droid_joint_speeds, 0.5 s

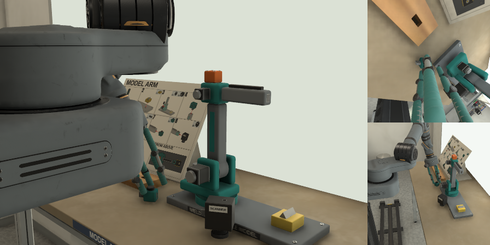R joints -12 -50 64 91 -43 48 -16, 466 295 45, 21 -32 -92, 98 6 20, 47. Torso joints 861. Base. Camera -135 -424 373, 69 70 -19, 71 -71 -1

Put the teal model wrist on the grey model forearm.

[0.02, 0.00, 0.09, -0.03, -0.04, -0.06, 0.07, 0.63, 0.000, 0.000, 0.000, 0.000]
